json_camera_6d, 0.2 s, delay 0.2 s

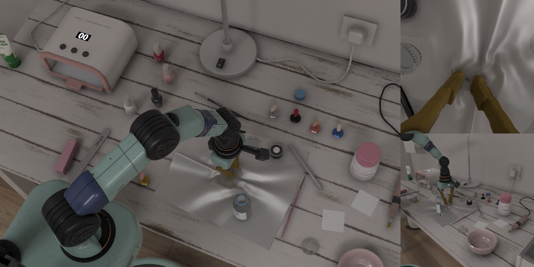R 74 83 1337, 10 47 88, -52 78 -35, 12. Camera 1995, -10 -46 -88
{"arm": {"position": [0.074, 0.083, 1.337], "rotation": [0.849, 0.421, -0.321, -0.519, 0.778, -0.354], "gripper": 0.012}}

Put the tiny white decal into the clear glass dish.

{"arm": {"position": [0.075, 0.087, 1.344], "rotation": [0.849, 0.421, -0.321, -0.519, 0.778, -0.353], "gripper": 0.012}}
